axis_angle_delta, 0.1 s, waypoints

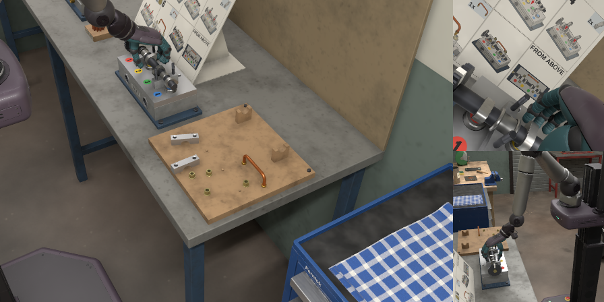R 527 145 83, 9 -1 -100, 100 -1 10, 46, tips 15 16 124, 21 77 125, 4 77 125, -13 78 121, -28 80 109. Base. Camera -12 -1066 971, 41 60 -69, 84 -53 3

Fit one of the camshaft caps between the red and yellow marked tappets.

position: 0.0 0.0 0.6; rotation: 0.10 0.78 0.62 0.5; gripper: 4.7; thumb: 0.0 0.0 0.0; index: 0.0 0.0 0.0; middle: 0.0 0.0 0.0; ring: 0.0 0.0 0.0; little: 0.0 -0.1 0.0
base: 0.0 0.0 0.0
